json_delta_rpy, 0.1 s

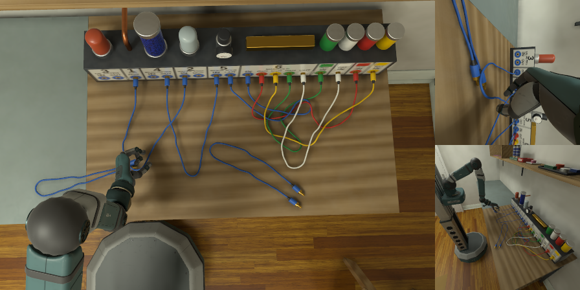R 508 -131 64, 33 -58 -74, 90 44 6, 13, tips 15 27 124, 15 66 126, 6 43 75. Base. Camera 385 -340 1276, 13 -1 -99, -3 -100 1

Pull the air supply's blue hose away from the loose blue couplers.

{"arm": {"position": {"x": -0.4, "y": 0.0, "z": -8.1}}}
